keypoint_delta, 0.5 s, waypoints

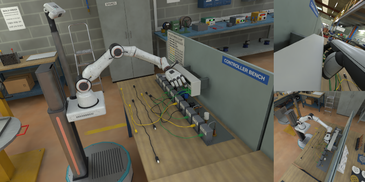R 294 725 1312, 39 87 -30, 15 -38 -91, 0, tips 24 54 153, 30 82 157, 9 65 89, -14 61 79, -31 60 72. Base. Camera 912, -5 47 88, 99 11 0

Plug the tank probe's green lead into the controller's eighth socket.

R508496506501501501501500501t503518491i499481489m500500500r500501499l501500500 B500500500
